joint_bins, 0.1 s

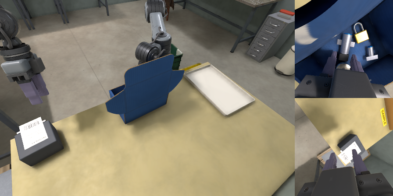R joints 63 29 -57 67 -75 -34 20, 658 -208 177, 33 8 -94, 94 2 34, 44. L joints 28 1 -8 65 -47 -80 31, 593 140 34, 17 -7 -98, -39 -92 0, 39. Torso joints 502. Base. Camera 1028 58 555, -63 14 -76, 17 98 4

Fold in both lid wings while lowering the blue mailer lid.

126 128 127 126 132 128 125 120 128 128 128 128 128 128 128 107 134 128 128 128
